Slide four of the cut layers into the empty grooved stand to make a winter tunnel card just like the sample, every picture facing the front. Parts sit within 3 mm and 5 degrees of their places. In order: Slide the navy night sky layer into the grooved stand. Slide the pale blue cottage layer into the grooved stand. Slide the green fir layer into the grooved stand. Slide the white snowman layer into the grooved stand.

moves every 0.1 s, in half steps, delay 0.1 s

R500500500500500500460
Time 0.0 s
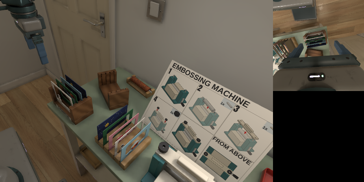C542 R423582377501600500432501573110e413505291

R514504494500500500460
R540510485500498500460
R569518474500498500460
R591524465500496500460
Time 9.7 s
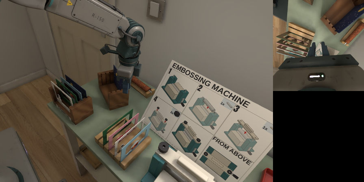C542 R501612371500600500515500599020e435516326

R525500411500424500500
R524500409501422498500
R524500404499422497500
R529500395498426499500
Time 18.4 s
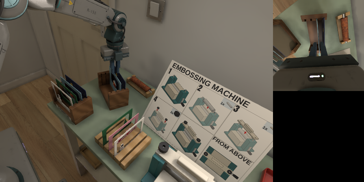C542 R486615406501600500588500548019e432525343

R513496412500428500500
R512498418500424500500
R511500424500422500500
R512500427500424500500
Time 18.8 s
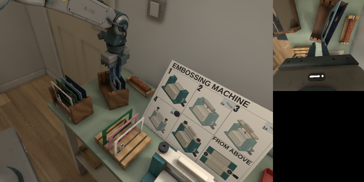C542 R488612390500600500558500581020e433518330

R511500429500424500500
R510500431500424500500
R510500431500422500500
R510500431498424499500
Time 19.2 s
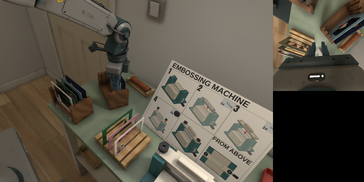C542 R490612375500600501509499600020e434513320

R511500429499424497500
R511500424500424500500
R513502416500424500500
R514506415500428500500
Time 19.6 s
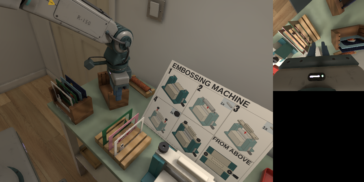C542 R492612361500600500458500591020e433510311

R511520429498446499500
R507532449498466499500
R504540475
R501532489500496500500
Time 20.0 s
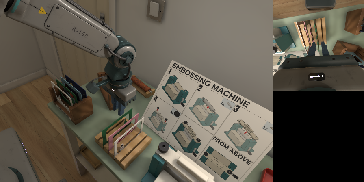C542 R495616347500600500427500568020e433509305

R499518497
hold
R500502500
hold
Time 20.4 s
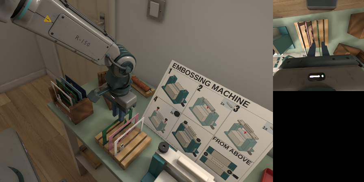C542 R495620345500600500425500567020e435509306

hold
R500514500500498500500
R502530501498498499500
R501538503
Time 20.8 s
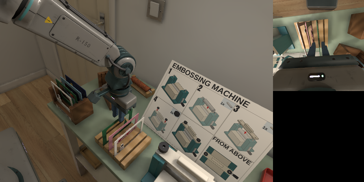C542 R495622345500600500425500566020e435510307

R501530503
R500518500
R501510498500500500480
R500504500
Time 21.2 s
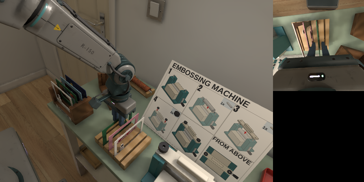C542 R495628346500600499425501566020e438511310

hold
hold
R500498500
R500482500
R500462500
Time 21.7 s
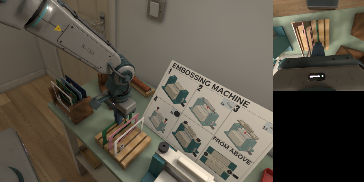C542 R495628346500600499425501566001e438511310

R500440500
R498426499
R500404500
R499386502
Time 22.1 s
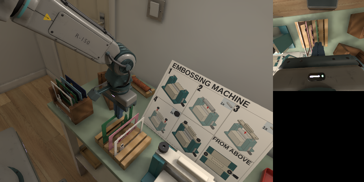C542 R495617346500600499425501566001e433509305

R496378512
R492386527500506500500
R486418556502530501500
R481456578502556501500
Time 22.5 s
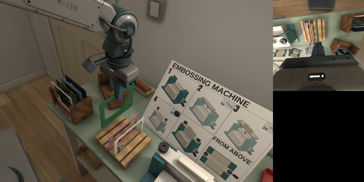C542 R494594348501600500426501567001e426506299

R479486586500572500500
R481498581501576498500
R483500573501576498500
R485500567501576498500
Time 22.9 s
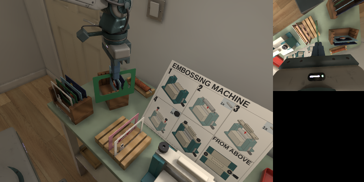C542 R490589364502600500461501592001e428508304

R485500565501576498500
R484500564502576496500
R484500564501576498500
R484500564499574497500
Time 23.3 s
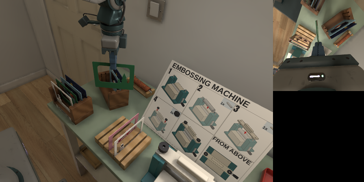C542 R487588377503600499513500599001e429510312

R485500565499574497500
R482500567499576497500
R481502574499576497500e496528566
R481506578498572499500
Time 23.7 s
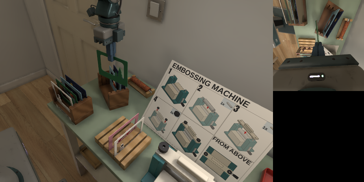C542 R484588390504600497560500580001e430513322

R481524574498560499500
R485542562498544499500
R491550538500524500500
R497544519
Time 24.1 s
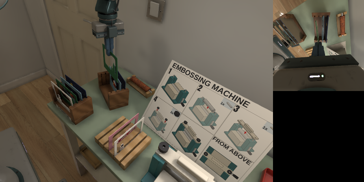C542 R480593404503600493588500548001e430520335

R499536502
R498530499
R500518500
R500506500
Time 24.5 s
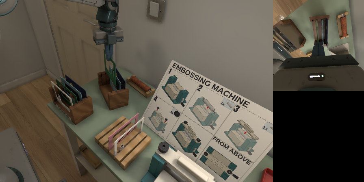C542 R480601407503600494589500545001e431522338

hold
hold
R500500500
R500504500
R502510501
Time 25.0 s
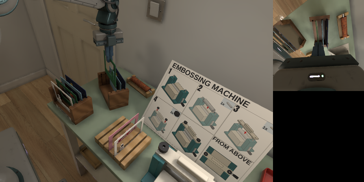C542 R480602407503600494589500545001e431522338

R502516501
R502518501
R500516500
R497514501
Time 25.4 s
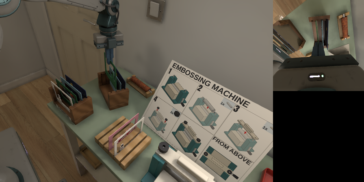C542 R480605407503600494589500545001e431523339

R499514502
R500518500502500501500
R502528496504502502500
R504544493508502502500
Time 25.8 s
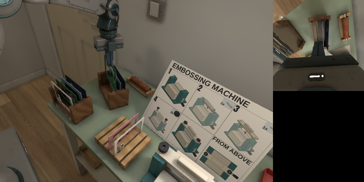C542 R480608407503600494589500545001e431523340

R504554493510500503500
R503558495509500505500
R502552496505500503500
R503544499
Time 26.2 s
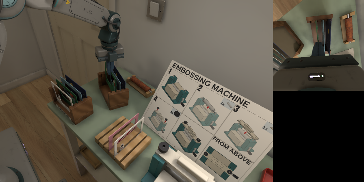C542 R480619406500600499590500544001e433524340

R502530501
R500518500
R500508500500500500511
R500504500
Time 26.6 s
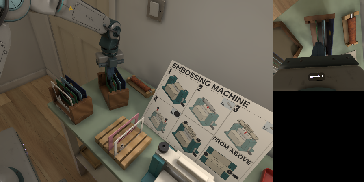C542 R480624406500600500589500545001e434525342

hold
hold
hold
hold
R501478498
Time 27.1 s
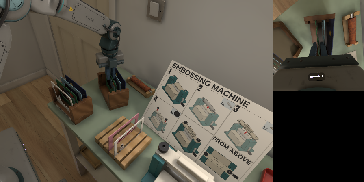C542 R480624406500600500589500545012e434526342

R502456496
R507440483500494500500
R513442464500484500508
R524462434500462500500
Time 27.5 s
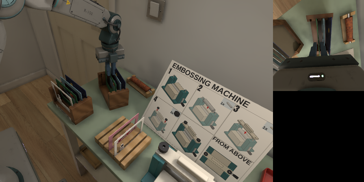C542 R481616404500600500588500547014e433523339

R532482411500442500500
R536498404500428500500
R532500411500424500500
R531500417500424500500
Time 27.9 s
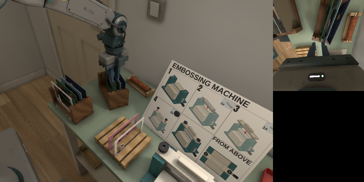C542 R487613387500600500563500578020e435517327

R529500420500424500500
R528500422501424498500
R527500424499424497500
R527498424498424499500
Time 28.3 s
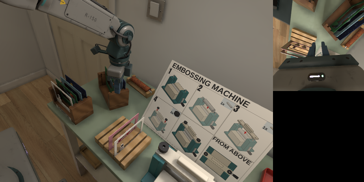C542 R493613371500600501515499599020e436513317

R530500423498424499500
R530500419500424500500
R531500417500426500500
R533500409500426500500
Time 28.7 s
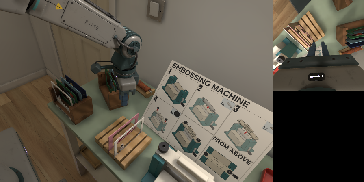C542 R499612355500600501464500593020e437511309

R534504407498428499500
R530518419498444499500
R522534442498466499500
R513540468500484500500
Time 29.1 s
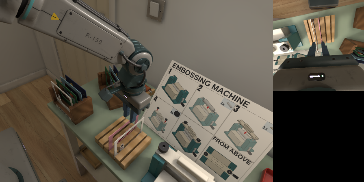C542 R505615338500600500428500569020e438510303

R505532487
R502518496
R500508500
hold
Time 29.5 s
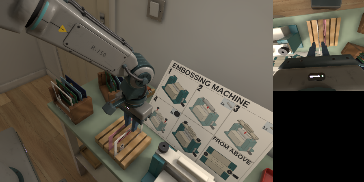C542 R506620336500600500425500566020e441511303

hold
hold
R500516500498500499500
R500530500
R497536501
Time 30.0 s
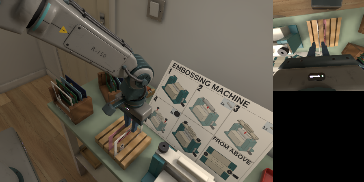C542 R506622335500600500425501566020e441511303

R499528502
R498518499
R500512500500500500480
hold
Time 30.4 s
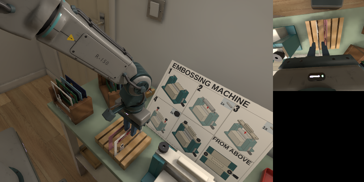C542 R506627336500600500425501566018e444512305

hold
hold
R500498500
R500482500
R500462500
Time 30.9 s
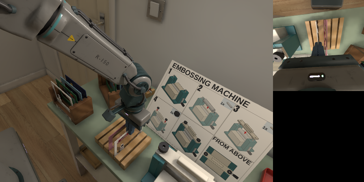C542 R506627336500600500425501566001e444512305

R500436500
R500418500
R500394500
R496380503
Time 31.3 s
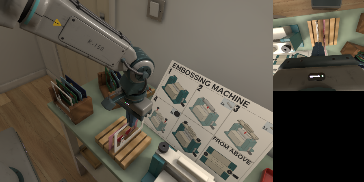C542 R506614336501600500425501566001e439510302

R490378519499504502500
R481390540499514502500
R470428568500536500500
R460466587501558498500
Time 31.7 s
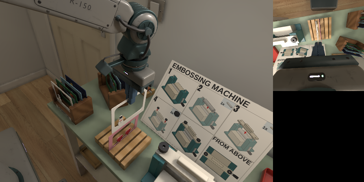C542 R504591341500600499429501571001e431507298

R459492594501570498500
R461500588503574499500
R464502579503574499500
R467500573501574498500
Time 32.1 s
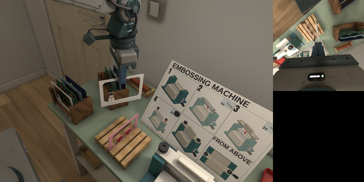C542 R496589358502600500470501595001e430508302

R468500571501572498500
R468500571501572498500
R469500570499574497500
R468500571499574497500
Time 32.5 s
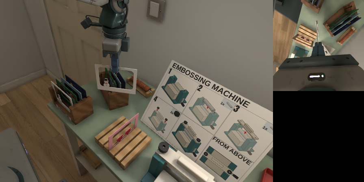C542 R489589373504600499519501598001e430509308

R467500573499574497500
R465500574499574497500
R462500579499574497500
R461504586499570497500
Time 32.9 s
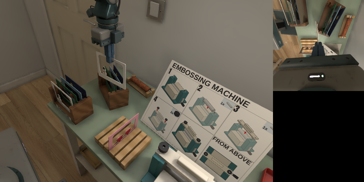C542 R482589388504600496565500576001e431512317

R463522582498560499500
R468542571498546499500
R480550546500526500500
R490544522
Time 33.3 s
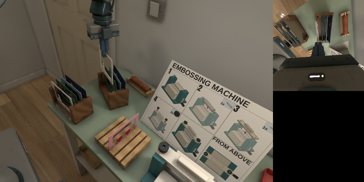C542 R475594403504600493589500546001e432517330

R498536504
R500532500
R500520500
R500508500
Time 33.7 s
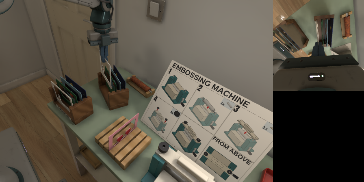C542 R475602404503600493589500545001e433519333

hold
hold
R500504500
R501510498
R500516500
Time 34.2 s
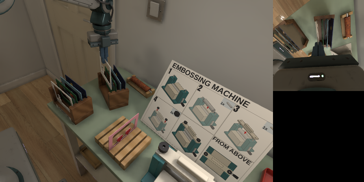C542 R475602404503600493589500545001e433520333

R500516500
R499514502
R498514504
R499516502502500501500
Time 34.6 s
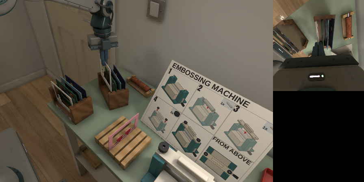C542 R475605405503600493589500545001e433520334

R501524498504500502500
R504536493506500501500
R505550491508502502500
R504556493509502505500
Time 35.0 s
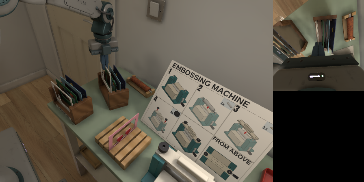C542 R475611404503600496589499545001e434520334

R503556495507500504500
R501548498
R500536500
R500522500
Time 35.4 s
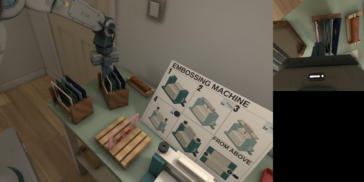C542 R475622403500600500589500545001e436522335

R501514498500500500511
R501506498
hold
hold
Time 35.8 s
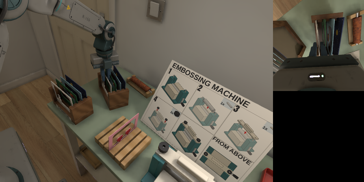C542 R475624403500600500589500545012e436522336

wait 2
R500472500
R500440500
R497408496
R493396487500500500540
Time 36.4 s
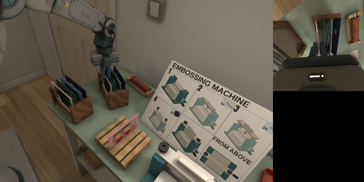C542 R475619403501600500589500545012e435521334

R485394474500500500540
R478402461500500500540
R478424461500500500540
R483448468499500502540
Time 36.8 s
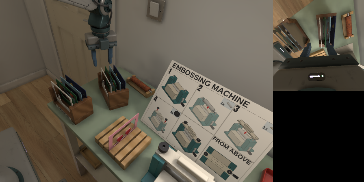C542 R473599399501600500589499545052e430515325

R490476481499500502519
hold
hold
hold
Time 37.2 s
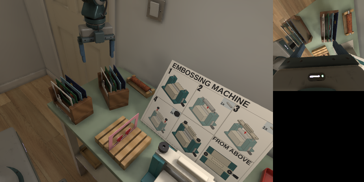C542 R470592394500600500589500545100e428512319

hold
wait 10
R500498500
hold
hold
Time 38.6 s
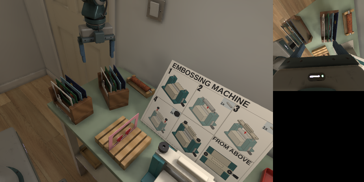C542 R471592394500600500589500545100e428512320

hold
hold
hold
hold
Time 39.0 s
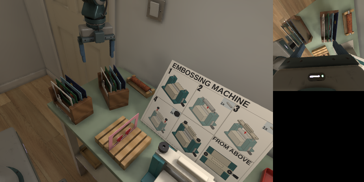C542 R471592394500600500589500545100e428512320

done
